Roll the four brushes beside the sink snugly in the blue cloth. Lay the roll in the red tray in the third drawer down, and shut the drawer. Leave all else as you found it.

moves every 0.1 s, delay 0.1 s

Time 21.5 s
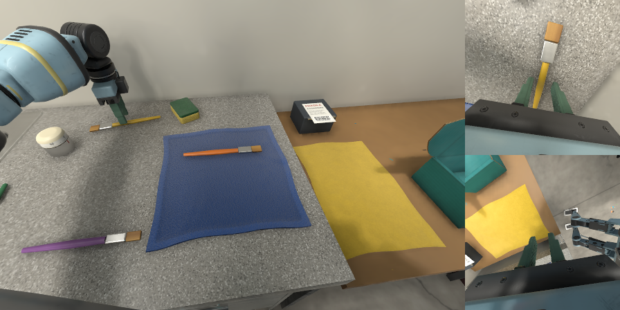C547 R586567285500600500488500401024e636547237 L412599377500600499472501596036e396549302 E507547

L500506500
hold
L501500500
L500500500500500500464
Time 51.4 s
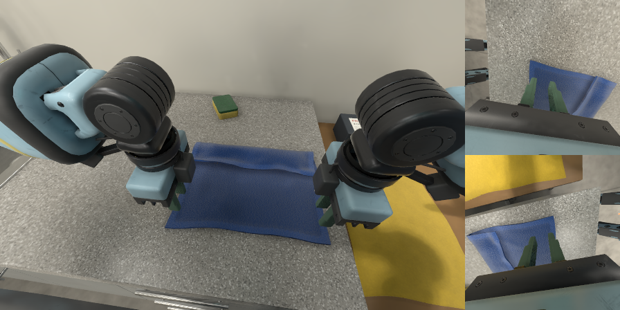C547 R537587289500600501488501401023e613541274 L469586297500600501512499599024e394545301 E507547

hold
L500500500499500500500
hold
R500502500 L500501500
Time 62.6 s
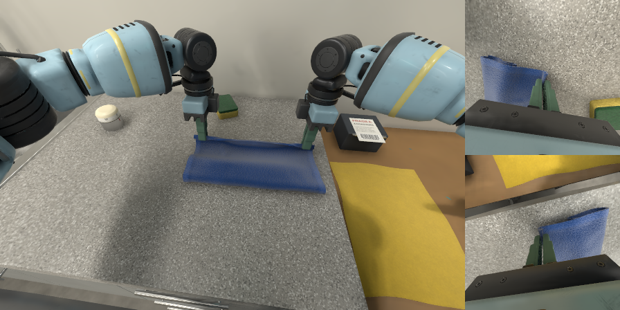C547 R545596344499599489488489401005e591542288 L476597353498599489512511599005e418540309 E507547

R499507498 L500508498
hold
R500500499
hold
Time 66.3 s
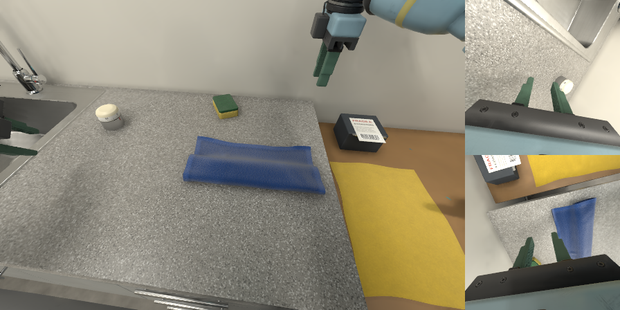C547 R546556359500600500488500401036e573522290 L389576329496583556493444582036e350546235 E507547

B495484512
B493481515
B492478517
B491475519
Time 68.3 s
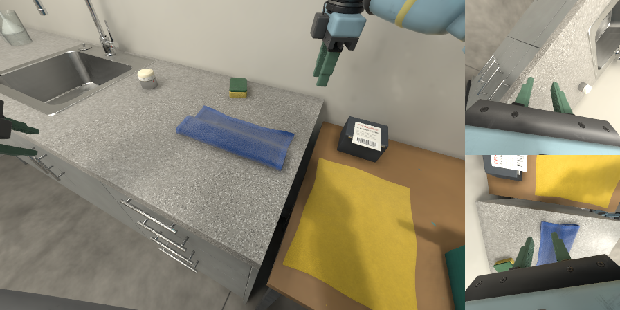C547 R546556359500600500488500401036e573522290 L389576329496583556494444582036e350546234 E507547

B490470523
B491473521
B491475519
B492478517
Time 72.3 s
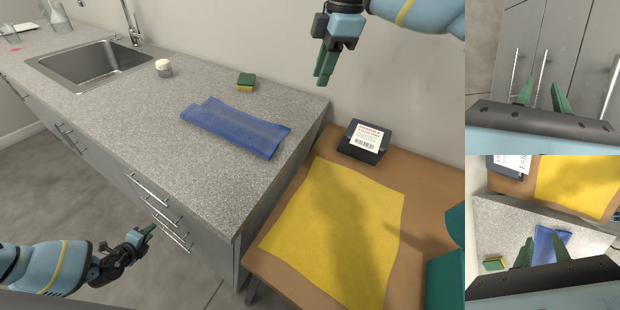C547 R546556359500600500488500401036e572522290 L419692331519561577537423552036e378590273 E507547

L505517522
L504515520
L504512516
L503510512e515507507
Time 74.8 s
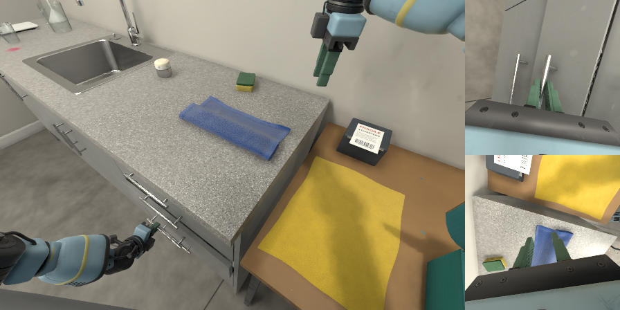C547 R546556359500600500488500401036e572522290 L415702333517566574540427556012e383595273 E507547

L470498458494500504500e476485488
L471499459494500504500e477486487
L470499458494500504500e478486485
L469497456494499504500e479487484
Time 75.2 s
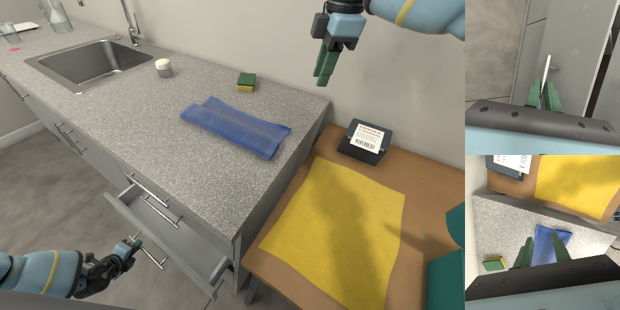C547 R546556359500600499488499401036e572522290 L402702315513572568544434561012e373589267 E507547

L468497455494499504500e481487484
L469497456494500504500e481488481
L470497457494500504500e481489478
L470497457494500504500
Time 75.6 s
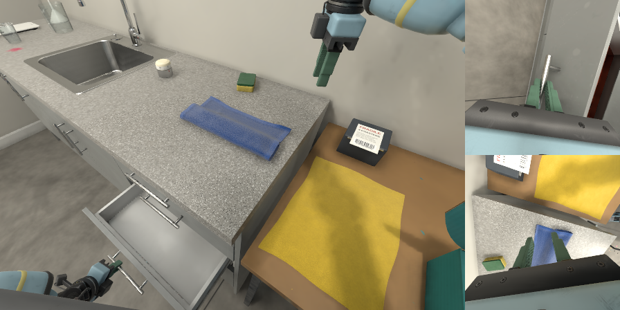C547 R546556359500600500488500401036e573522290 L389702297508578562548443566012e366585260 E507547

L469497456494500504500
L469497455494500504500
L469497455493499505500
L469497455493499505500
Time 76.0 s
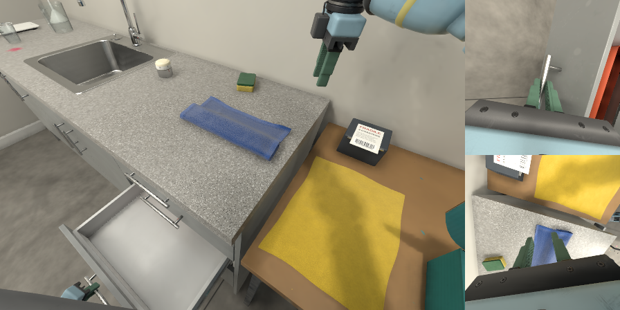C547 R546556359500600500488500401036e573522290 L377702280504583555551451571012e361581252 E507547

L468497454493499505500
L468497454493500504500
L469497455493500504500
L471497458494499504500
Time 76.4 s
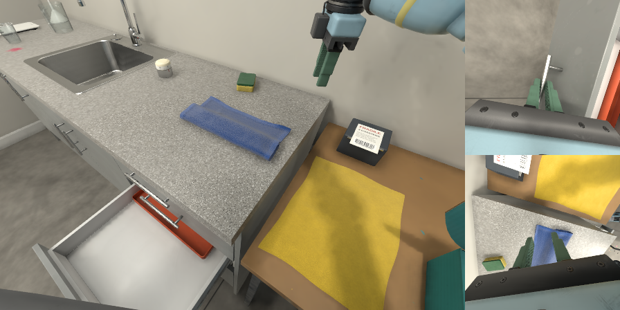C547 R546556359500600500488500401036e573522290 L364702262499588548554460574012e358578247 E507547

L475497463495499504500
L479497469495499503500
L485497476496500502500
L489497482497500502500e497499492
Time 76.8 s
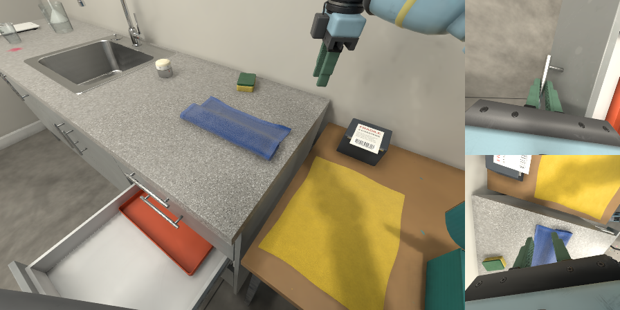C547 R546556359500600500488500401036e573522290 L355702250495590544555466576012e357577244 E507547

L494497489e497498493
L497497493498500501500e498499497
Le499499498
hold
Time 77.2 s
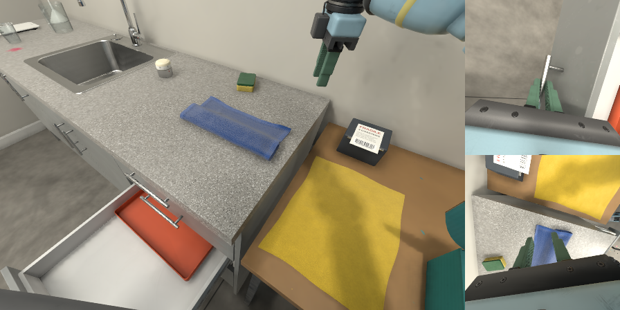C547 R546556359500600500488500401036e573522290 L354702248494590543555467577012e356577242 E507547

L500497499500500500500
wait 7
L500497499500500500520
L500500499
L500501498499500500500
L501502499
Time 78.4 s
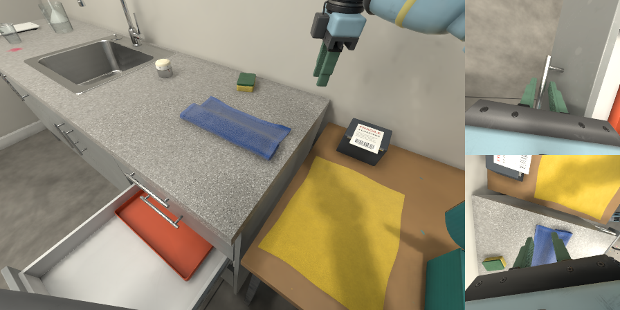C547 R546556359500600500488500401036e572522290 L353702248494590542556468577032e356577242 E507547

hold
L501490496
L502475488
L502465484
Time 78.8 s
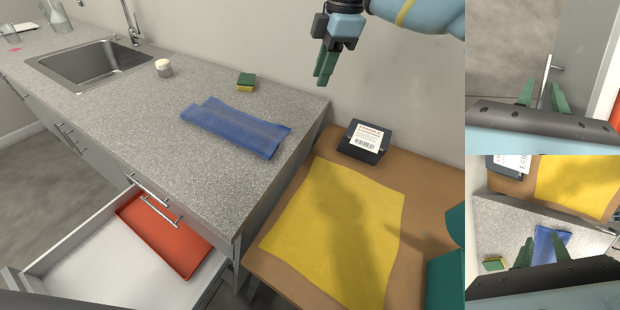C547 R546556359500600500488500401036e573522290 L354699246494591542555468577032e354572241 E507547

L503463483
L504465487
L506468491500499500500
L512474505500498500500
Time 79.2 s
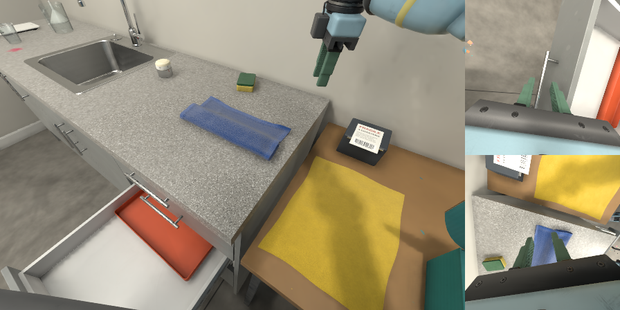C547 R546556359500600500488500401036e572522290 L355683240494591542555468577032e350558237 E507547

L518480523500495501500
L523485537501493502500
L526488543501493502500
L527489544500493502500
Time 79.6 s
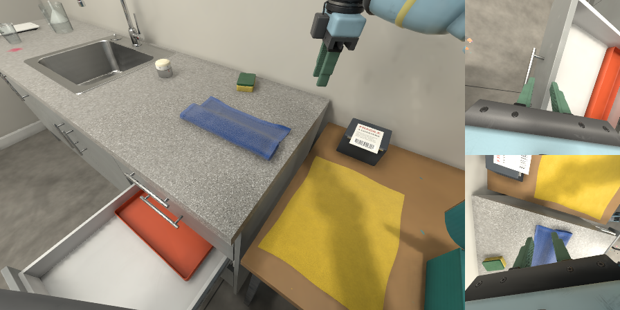C547 R546556359500600500488500401036e572522290 L363675251488590542550469581032e349551236 E507547

L527489545500493502500
L527489545501493502500
L527489545501493502500
L527488544501493502500
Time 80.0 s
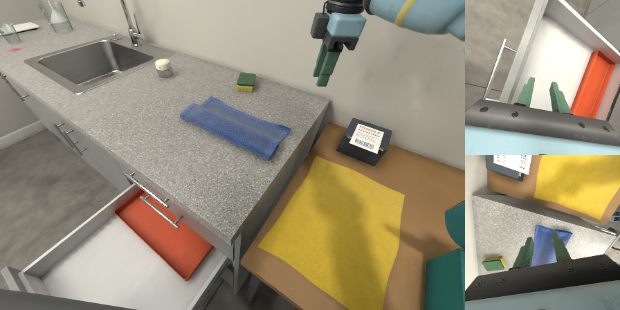C547 R546556359500600500488500401036e572522290 L375670270481589541542470586032e350554240 E507547

L526487543500493502500
L526484540500493502500
L525480537501493502500e506511520
L525474533501497500500
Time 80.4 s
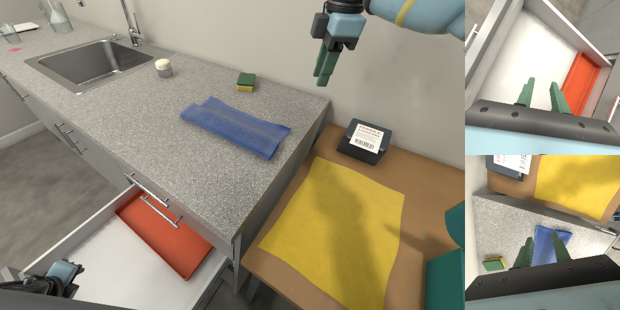C547 R546556359500600500488500401036e572522290 L387663288474589539533471590032e352560247 E507547

L525469530501504496500
L524464524501509494500
L523458520501510494500
L523455518501510494500
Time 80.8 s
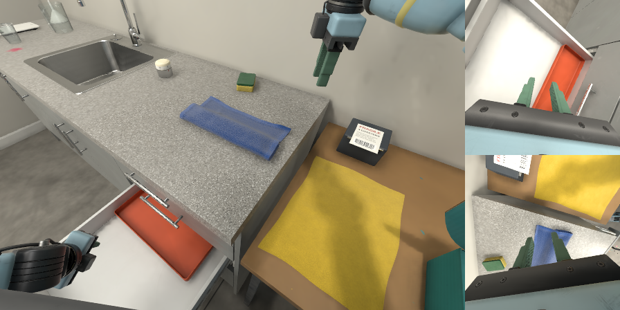C547 R546556359500600500488500401036e572522290 L398649300482589541538467587032e351556247 E507547

L523453517501511493500
L523452516501511493500
L523452516501510493500
L523453516501510494500
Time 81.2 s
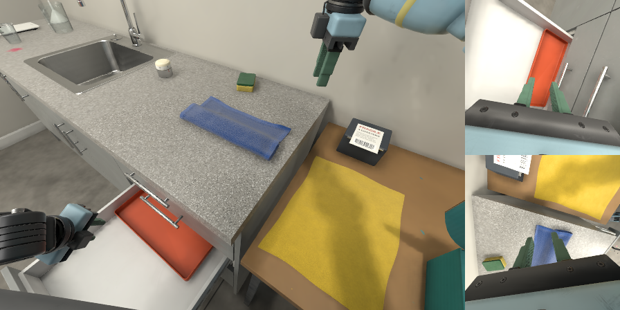C547 R546556359500600500488500401036e572522290 L408628308497590544547462580032e350549243 E507547

L523453516501510494500
L523452515501510493500
L523452515501510493500
L524455517500511493500
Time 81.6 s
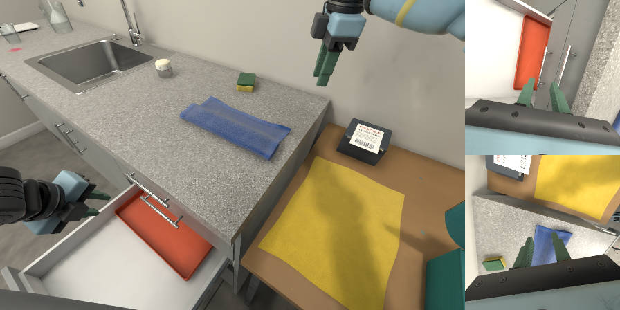C547 R546556359500600500488500401036e572522290 L418607314513589545555456571032e350547244 E507547

L527460518500511493540
L529466520499507496540
L532473523497503499535e517507548
L535481526496500502500e526505558
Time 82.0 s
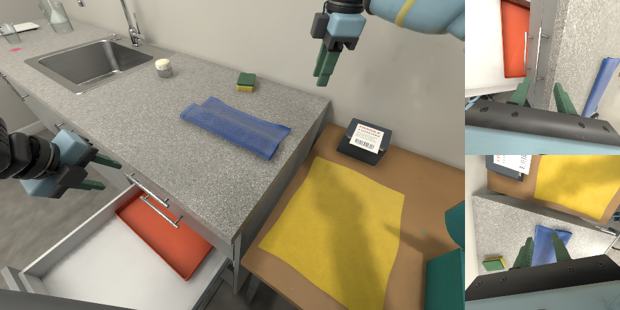C547 R546556359500600500488500401036e573522290 L430590323525588541560453564062e355549259 E507547

L538487528495498503500
L540492529494497504500
L541494530494497505500
L542495531494497505500
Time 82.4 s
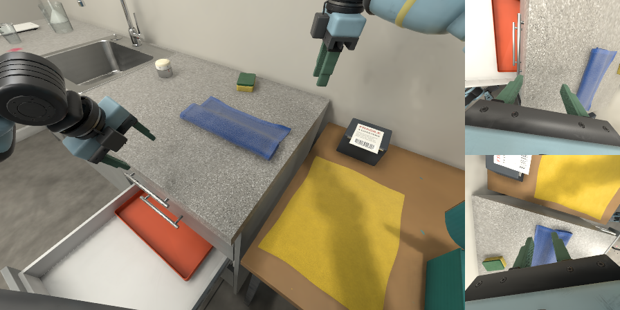C547 R546556359500600500488500401036e572522290 L447585335520592534561462570075e372551285 E507547

L543495531494497504500
L543494530494497504500e553491538
L542494530494498504500e556488533
L542494531494498505500
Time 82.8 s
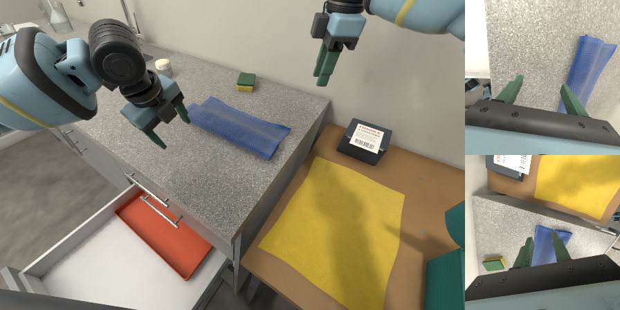C547 R546556359500600500488500401036e572522290 L465583348512596525560473576075e396548302 E507547

L542495530494497505500
L540495529495497504500
L537496528495497503500
L530496523496498503500
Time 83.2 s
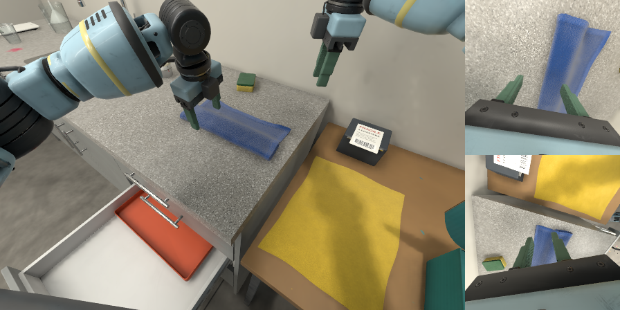C547 R546556359500600500488500401036e572522290 L483580361504599516558485580075e423543310 E507547

L517498513
hold
hold
hold
